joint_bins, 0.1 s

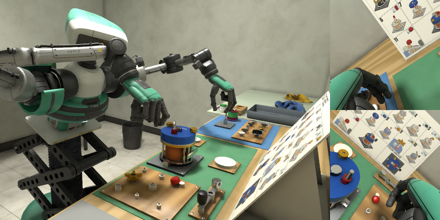R joints 147 57 -103 119 83 -74 58, 558 -155 141, 0 0 -100, 100 9 0, 20, tips 17 22 106, 17 71 108, 6 43 74, -10 40 66, -21 39 59. L joints 139 58 -101 103 77 -74 53, 637 235 132, 0 0 -100, -100 -9 0, 29, tips 15 -24 124, 24 -69 125, 6 -69 125, -10 -40 66, -22 -40 59. Torso joints 70. Base. Camera 923 -683 356, -49 83 -25, 85 52 5

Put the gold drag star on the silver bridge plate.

125 136 126 131 122 130 128 54 128 129 128 128 126 127 128 128 127 128 128 128 128 128 128 128 128 128 128 128 128 128 78 128 128 128 128 128 128 128 128 128 128 128 128 128 128 128 128 128 128 128
